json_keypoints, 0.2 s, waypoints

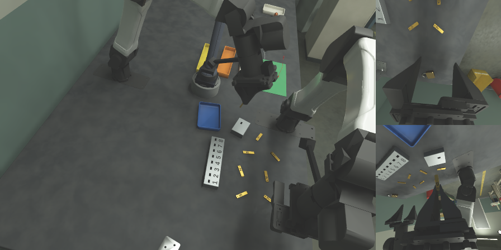R 134 140 927, 13 49 -86, -96 27 1, 7. L 397 293 910, 2 -3 -100, -3 100 -3, 75. Camera 679 91 1433, -61 -12 -78, -31 95 10
{"right": {"points": [118.1, 81.2, 1030.6, 147.1, 136.4, 927.2, 121.4, 143.8, 927.4]}, "left": {"points": [394.7, 296.0, 1029.6, 395.7, 340.3, 908.3, 398.8, 245.4, 910.9]}}

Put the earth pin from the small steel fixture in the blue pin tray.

{"right": {"points": [125.8, 75.0, 1024.6, 147.1, 113.8, 912.6, 127.9, 119.3, 912.7]}}
